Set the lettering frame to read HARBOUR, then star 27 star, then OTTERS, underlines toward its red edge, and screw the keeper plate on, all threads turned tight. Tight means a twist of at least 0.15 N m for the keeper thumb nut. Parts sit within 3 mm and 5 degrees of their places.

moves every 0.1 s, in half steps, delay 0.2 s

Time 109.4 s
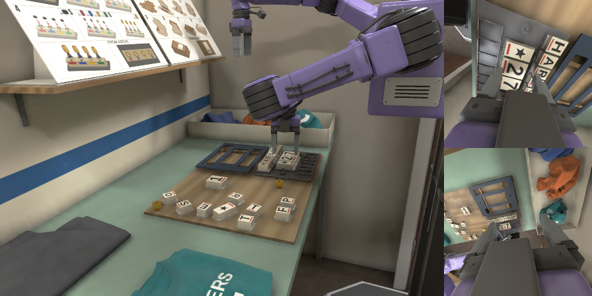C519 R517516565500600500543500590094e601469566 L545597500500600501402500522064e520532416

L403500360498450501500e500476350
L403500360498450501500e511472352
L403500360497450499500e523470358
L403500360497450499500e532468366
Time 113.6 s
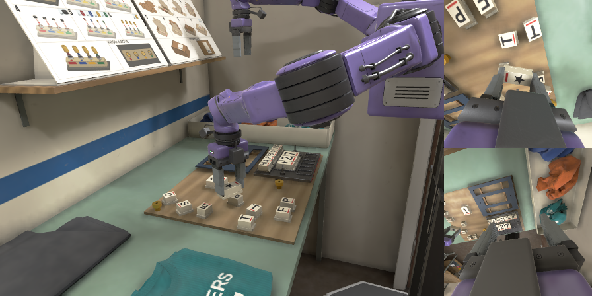C519 R517516565500600500543500590094e601469566 L502594439500600500414500448055e528519364

L605498650500550500500e452536626
L606500652502550499500e459534638
L606498652502548499500e468530650
L606498652502548499500e479526658
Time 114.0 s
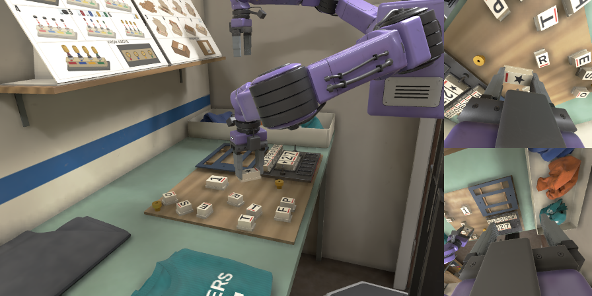C519 R517516565500600500543500590094e601469566 L518594462500600499404500472055e520525383

L606498652500548500500e492522664
L607498654502550499500e509522668
L607498654503550501500e526522668
L607498654503550501500e543518666
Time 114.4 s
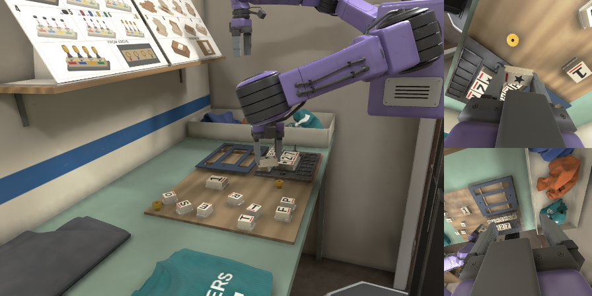C519 R517516565500600500543500590094e601469566 L534594486500600499400500499055e518529408

L600500643503546501500e553514655
L591504630502542499500e561514635
L573508605502534499500e558514606
L553512576502524499500e548512576
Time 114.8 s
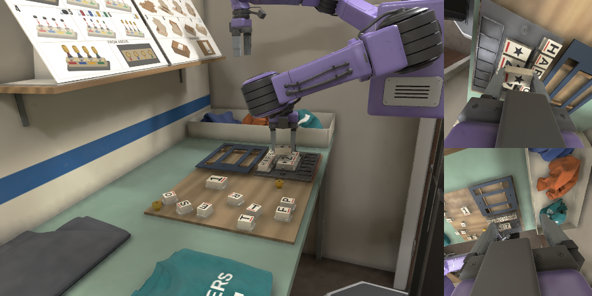C519 R517516565500600500543500590094e601469566 L551594510500600499403500525055e525531434

L531512548502516499500e534512545
L516508524
hold
hold
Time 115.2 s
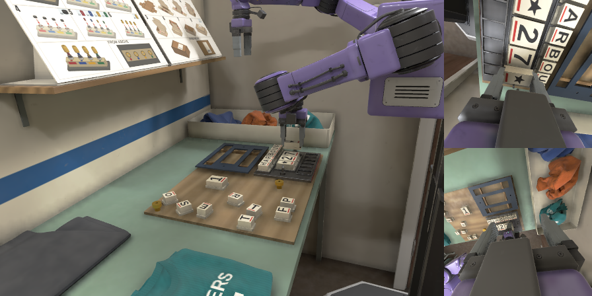C519 R517516565500600500543500590094e601469566 L559596522500600499408500538055e532533444

hold
L500516500
L500532500
L500542500
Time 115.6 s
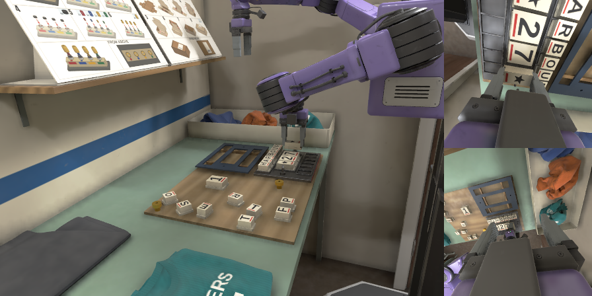C519 R517516565500600500543500590094e601469566 L559596523500600500408500539055e532533444

L500540500
L500532500
L500524500
hold
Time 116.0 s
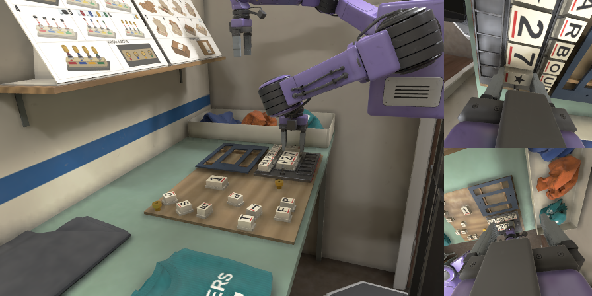C519 R517516565500600500543500590094e601469566 L559603523500600499408500539055e534536444

L500508500
hold
hold
L500502500500500500510
L500502500500500500509
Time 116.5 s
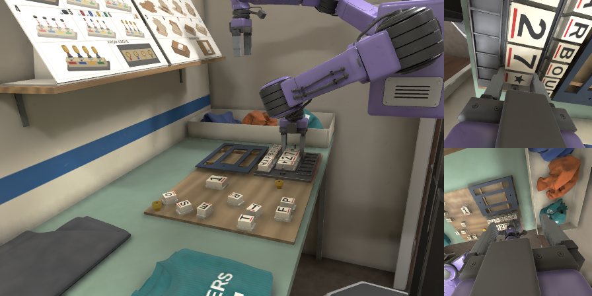C519 R517516565500600500543500590094e601469566 L559604523500600500408500539055e534536444

hold
hold
L499496498
L499476498e495496498
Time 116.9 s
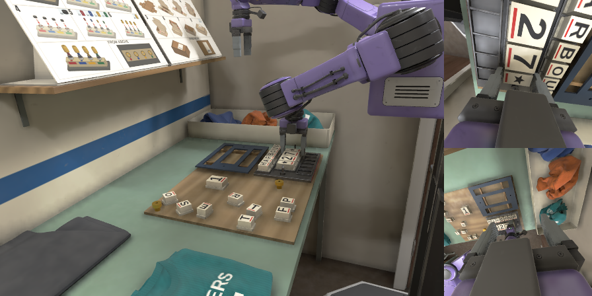C519 R517516565500600500543500590094e601469566 L559605523500600500408500539064e534537444

L497456499500498500500e490486497
L491454493500490500500
L479464485500476500500
L456478470500452500500
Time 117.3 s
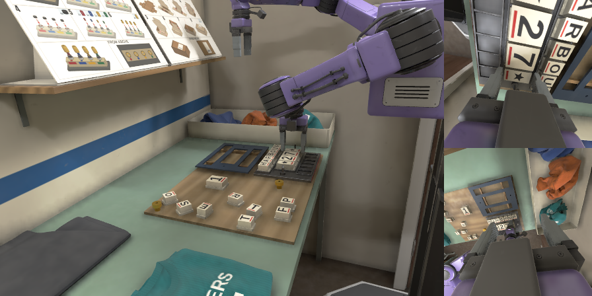C519 R517516565500600500543500590094e601469566 L559600523500600500407500538064e533535444

L433486453500426500500e460484447
L404492434500396500500e452484424
L385496420499374498500e450482408
L374498412499360498500e450478399
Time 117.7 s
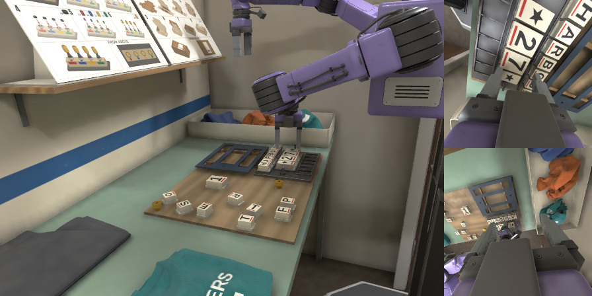C519 R517516565500600500543500590094e601469566 L550597517500600500400500504064e527532436

L368498407499354498500e457474399
L365500406498352501500e465474398
L365500406498350501500e473474403
L365500406498350501500e480474409
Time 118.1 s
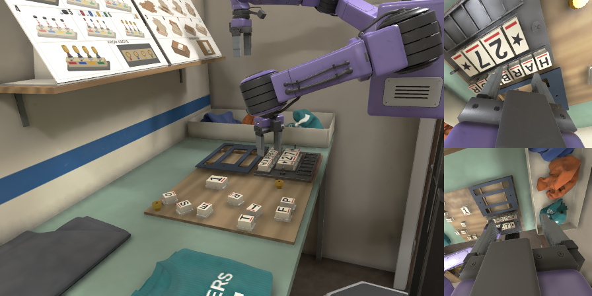C519 R517516565500600500543500590094e601469566 L529597502500600500426501432064e519528420

L365500406498350501500e485472416
L365500406500352500500e489476423
L365498406500352500500e494478429
L365498406500352500500e498482439
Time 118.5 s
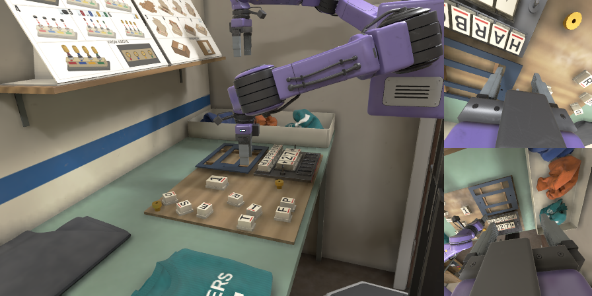C519 R517516565500600500543500590094e601469566 L508597488500600500499500400064e517524406

L367498406500352500500e499478447
L365500406498352501500e499478460
L365500406498350501500e501484470
L365500406498350501500e500488483
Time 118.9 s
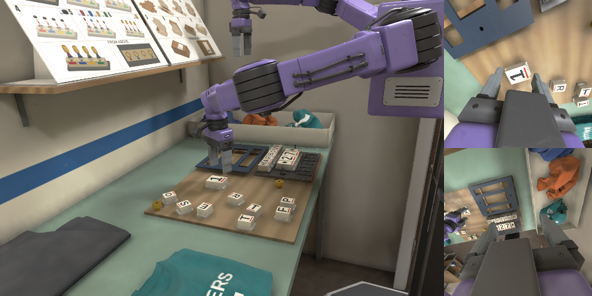C519 R517516565500600500543500590094e601469566 L487597473500600500572500431064e516521397

L368500407500354500500e498490494
L380504416501366502500e496492506
L395508427501384502500e499500513
L421516445499412503500
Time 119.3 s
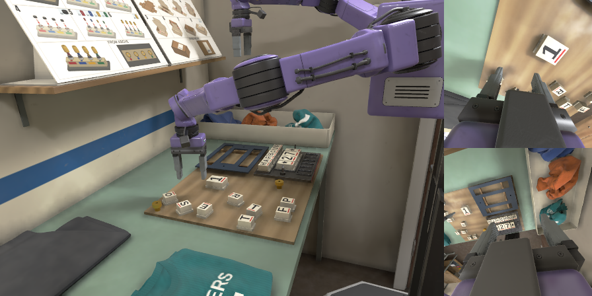C519 R517516565500600500543500590094e601469566 L466597459501600500600499504064e516519395

L446522461498438501500
L471518479
L486512491500484500500
hold
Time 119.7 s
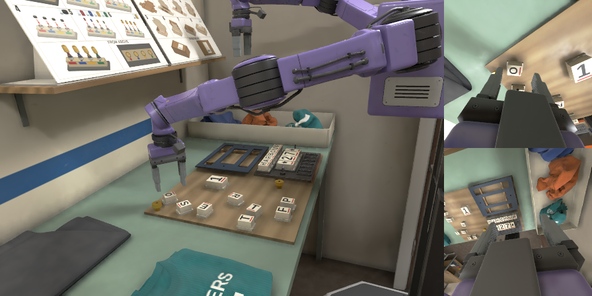C519 R517516565500600500543500590094e601469566 L455600451501600500590500544064e516520399

L499502498
hold
hold
L500500500501500502478
hold
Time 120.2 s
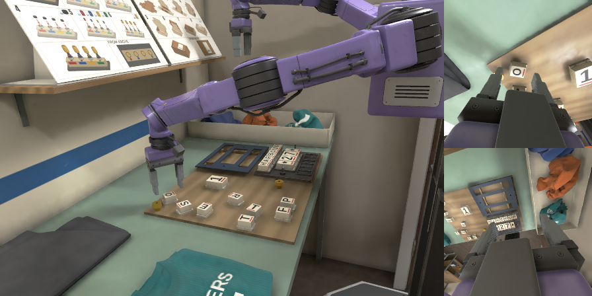C519 R517516565500600500543500590094e601469566 L455600451500600500589500546064e516521399

hold
L500498500500500500500
L500508500
L500526500
L501540502
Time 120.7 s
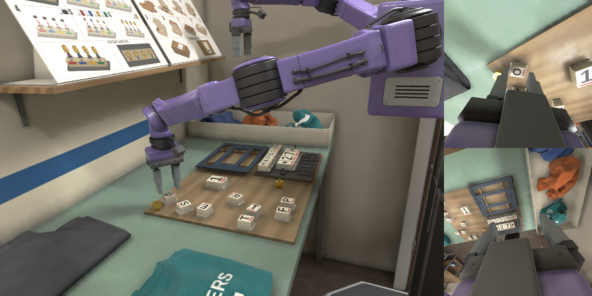C519 R517516565500600500543500590094e601469566 L454600451500600500589500546042e516521399

L500540500
L503530501
L500516500
hold
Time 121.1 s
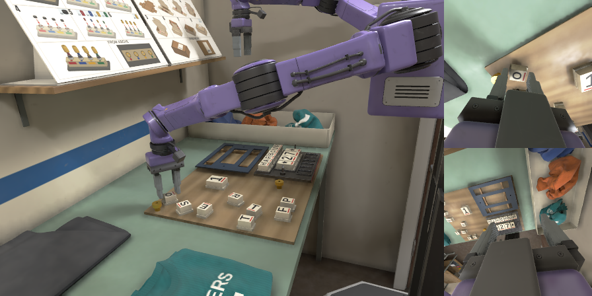C519 R517516565500600500543500590094e601469566 L454606451500600500589500546042e516523401

L500502500
hold
hold
L500500500500500500482
hold
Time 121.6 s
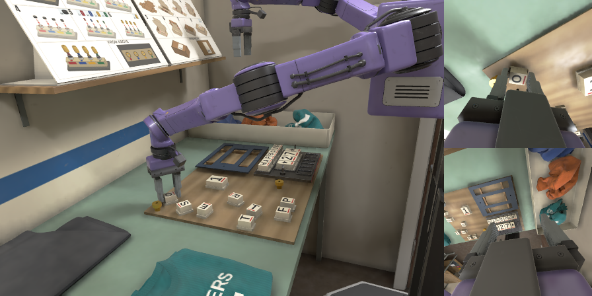C519 R517516565500600500543500590094e601469566 L454607451500600500589500546042e516524402

hold
hold
L500490500
L500470500
L500452500e495482482
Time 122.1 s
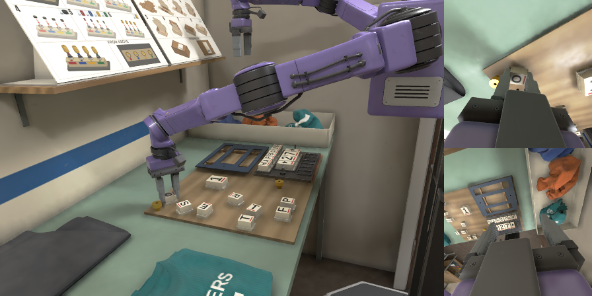C519 R517516565500600500543500590094e601469566 L454607451500600500589500546033e516524402

L502438499e495476476
L509440501e495478476
L519450505500504500500
L541464512500510500500
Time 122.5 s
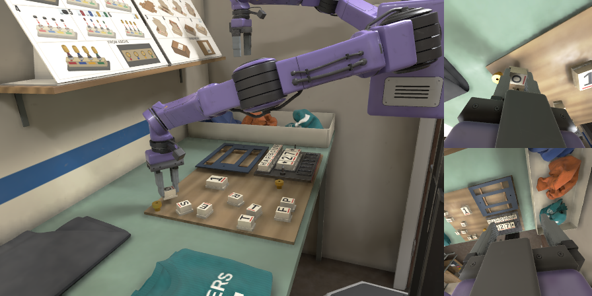C519 R517516565500600500543500590094e601469566 L455600451500600500589500546033e516520398

L571476522500518500500
L604484531499526498500
L635492540499532498500e507486452
L657496546499536498500e509496458
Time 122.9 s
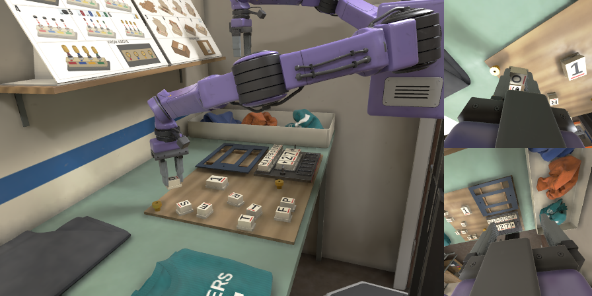C519 R517516565500600500543500590094e601469566 L461594453499600500591501541033e516517391

L669498550499540498500
L672500552499540498500
L675500553499542498500e500502500
L675500553499542498500e497504510
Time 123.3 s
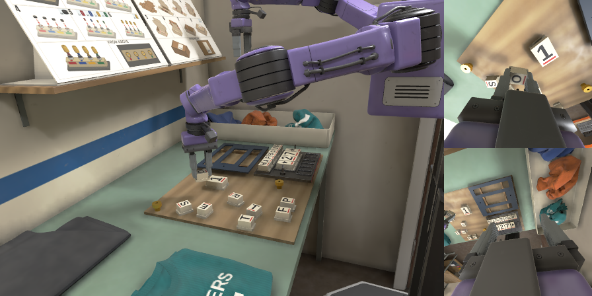C519 R517516565500600500543500590094e601469566 L485594460499600500597501522033e517516386

L675500553499542498500e494508524
L675500553501542497500e492508540
L675500553501542497500e490508557
L675500553499542498500e489512573
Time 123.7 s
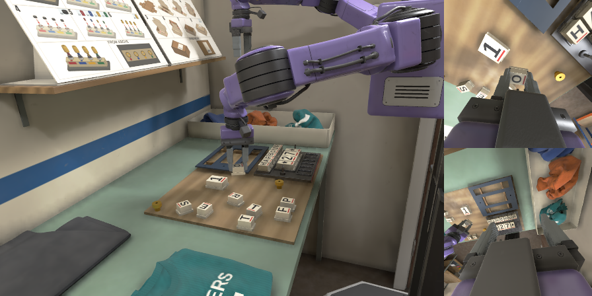C519 R517516565500600500543500590094e601469566 L512594469499600500600501500033e517516389

L674500551499542498500e493518588
L664502548500538500500
L648504544502534499500
L619508536502528499500
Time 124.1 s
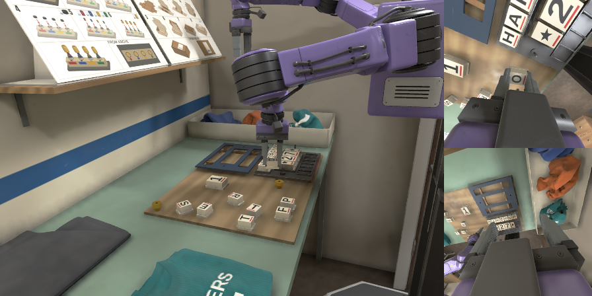C519 R517516565500600500543500590094e601469566 L540594477500600500597500477033e515519402

L587512524501522497500e509520563
L555512515
L529508508
L512504504500502500500
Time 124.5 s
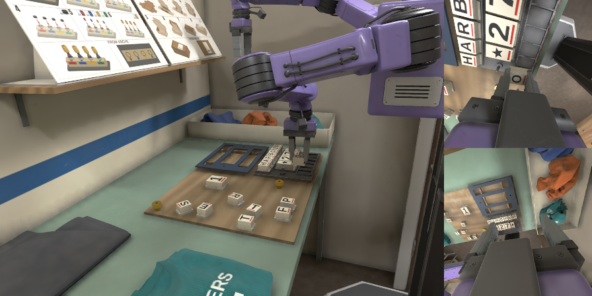C519 R517516565500600500543500590094e601469566 L558595483500600500593500463033e516521413

hold
hold
hold
L500516500
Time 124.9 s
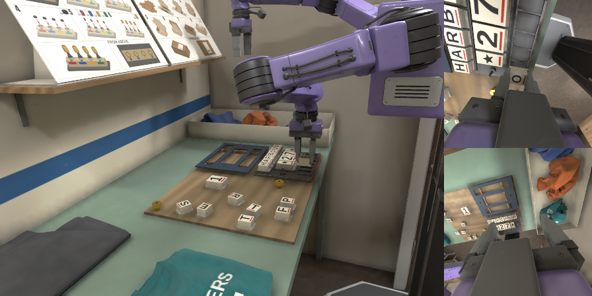C519 R517516565500600500543500590094e601469566 L561596483500600500592500461033e517522414

L499532498
L501542497
L499540498e507528497
L500532500
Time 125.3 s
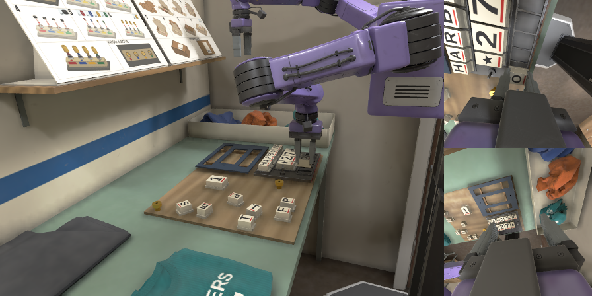C519 R517516565500600500543500590094e601469566 L561599483500600500592500461033e517523415

L500524500
L500514500
hold
hold
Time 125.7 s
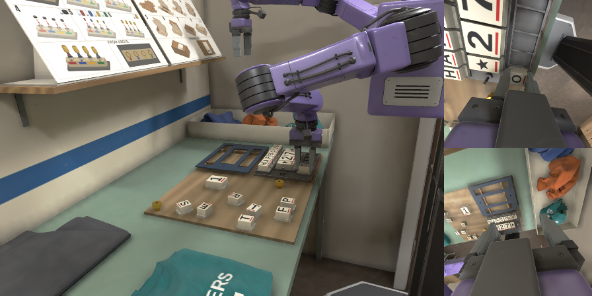C519 R517516565500600500543500590094e601469566 L561604483500600500592500461033e518527414

hold
L500502500500500500510
L500502500500500500509
hold
hold
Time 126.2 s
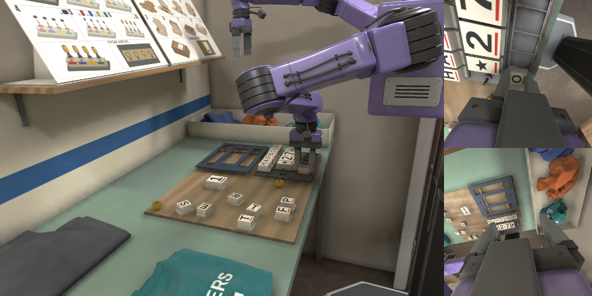C519 R517516565500600500543500590094e601469566 L560604483500600500592500461043e518527414

L502486499
L502464499
L496454495
L488458485e489474478
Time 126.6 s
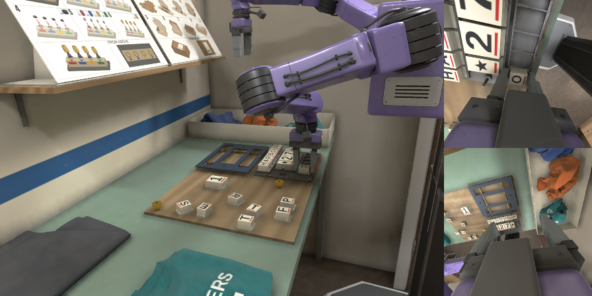C519 R517516565500600500543500590094e601469566 L561604483500600500592500461042e518526414

L473472463e491484450
L452482437e493486415
L430490407e498480379
L410496383e510478344
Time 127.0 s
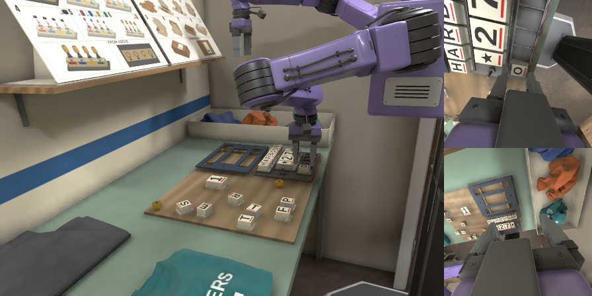C519 R517516566500600500543500590094e601469566 L558597480500600500592500461042e516522408

L398498364e528472322
L391500356e549472316
L389500352498498501500e566470322
L389500350e580468341
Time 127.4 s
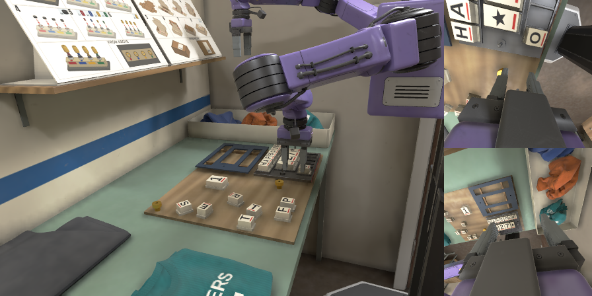C519 R517516565500600500543500590094e601469566 L544597462500600501592500461042e519518382

L386500349e590468356
L386500349e595472375
L393502357
L403508370
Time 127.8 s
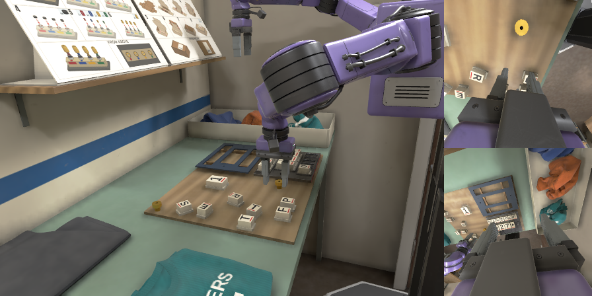C519 R517516565500600500543500590094e601469566 L526597439500600500593500462042e532513357

L421514395
L443520424
L464520452
L481514473
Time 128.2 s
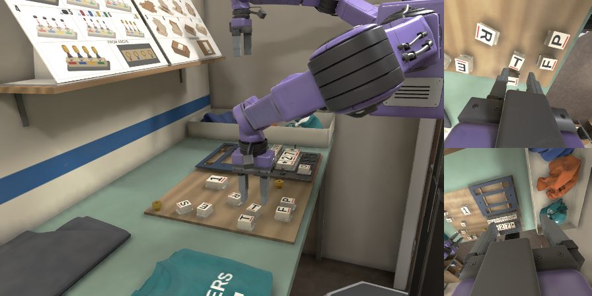C519 R517516565500600500543500590094e601469566 L512598419500600500593500462042e542511347

hold
L499502496500498500500
hold
hold
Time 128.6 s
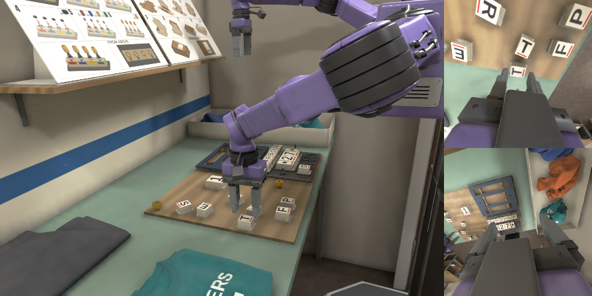C519 R517516565500600500543500590094e601469566 L508600415500600500593500462042e543511347

L500518500
L500536500
L500544500
L500538500
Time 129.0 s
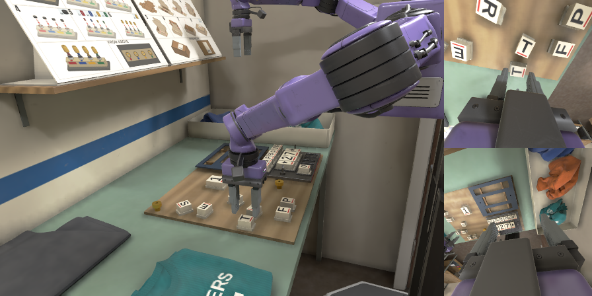C519 R517516565500600500543500590094e601469566 L508601415500600500593500463042e543511347

hold
L500512500
hold
hold
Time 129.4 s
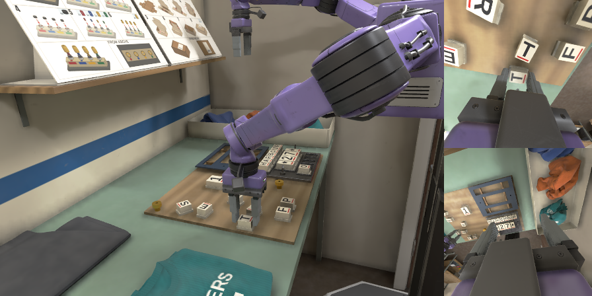C519 R517516565500600500543500590094e601469566 L508607415500600500593500463042e541512349

hold
L500500500500500500482
hold
hold
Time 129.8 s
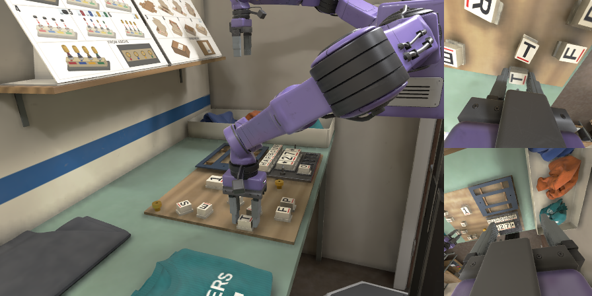C519 R517516565500600500543500590094e601469566 L508607415500600500593500463036e541512349

hold
L500496500
L500480500
L500460500
L500444500
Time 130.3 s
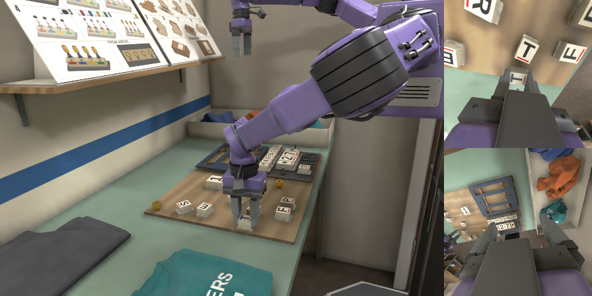C519 R517516565500600500543500590094e601469566 L508607415500600500593500463033e541512348

L503438501
L508446510
L518458523
L533472547
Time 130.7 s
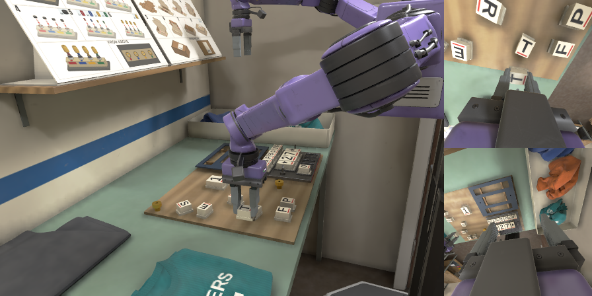C519 R517516565500600500543500590094e601469566 L508598415500600500593500463033e544510346

L551482572
L572490599500502500500
L589494620e430520568
L599496633
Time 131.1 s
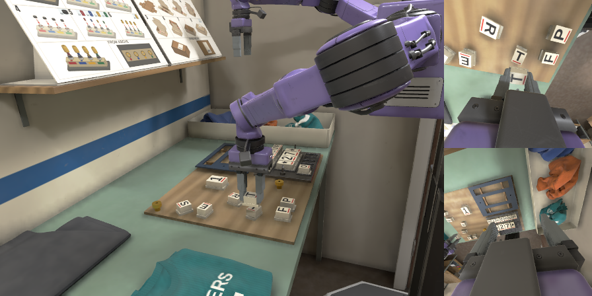C519 R517516565500600500543500590094e601469566 L515594424500600500593500463033e540510350

L603498638
L603500640e414526632
L605500639e421526651
L606500641502502499500e433528665
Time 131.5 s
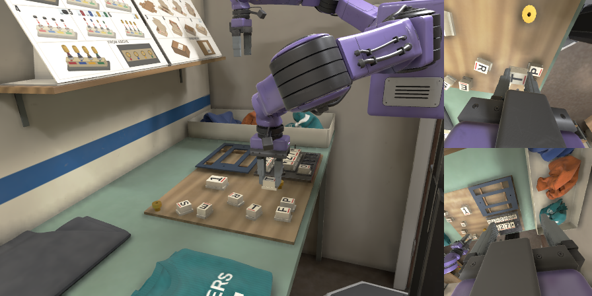C519 R517516565500600500543500590094e601469566 L531594446500600499593500462033e526514366

L606498641e448524677
L604498642e465522683
L603498638e484518682
L594502627e502520666
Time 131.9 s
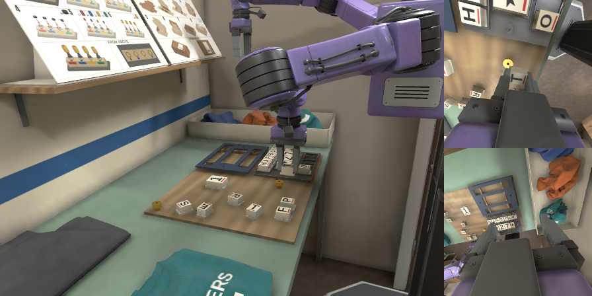C519 R517516565500600500543500590094e601469566 L547594468500600499592500461033e516518393

L584504611e514520642
L565510584e519522606
L544512558
L523510532
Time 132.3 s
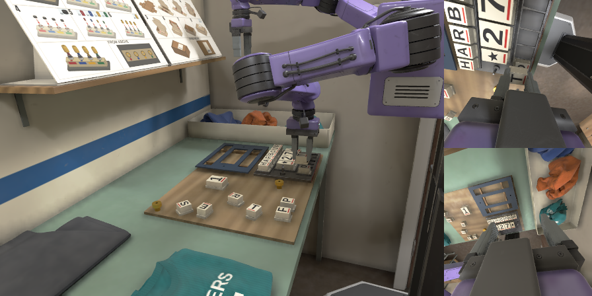C519 R517516566500600500543500590094e601469566 L561595486500600499592500461033e517521418

L508506516
hold
L501502502
hold
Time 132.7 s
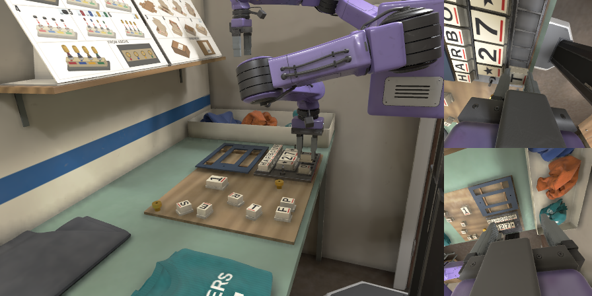C519 R517516565500600500543500590094e601469566 L564596491500600500592500461033e518522422

hold
L500516500
L499532498
L501540497
L499540498
L500532500e507522502
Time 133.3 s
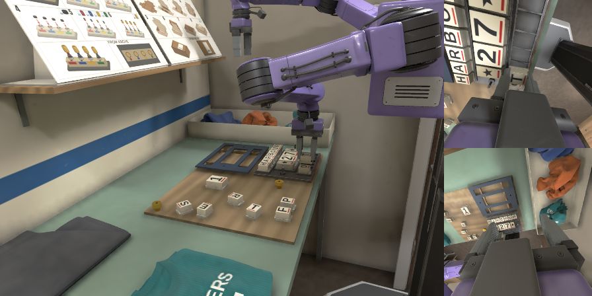C519 R517516565500600500543500590094e601469566 L564599491500600500592500461033e519524422

L500524500e506520500
L500514500
hold
hold
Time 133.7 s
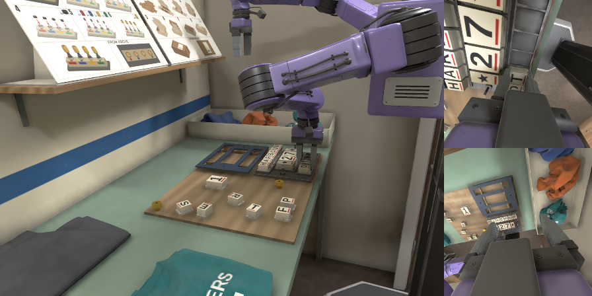C519 R517516565500600500543500590094e601469566 L564604491500600500592500461033e520527422

hold
L500502500498500501510
L500502500498500501509
hold
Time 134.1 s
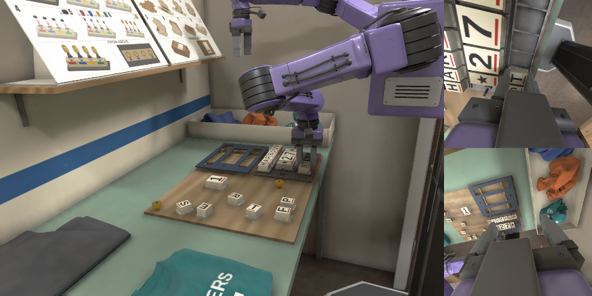C519 R517516565500600500543500590094e601469566 L564604490500600500592500461043e520527422

L500500500500500500500
L502486499
L502464499
L496452495500504500500
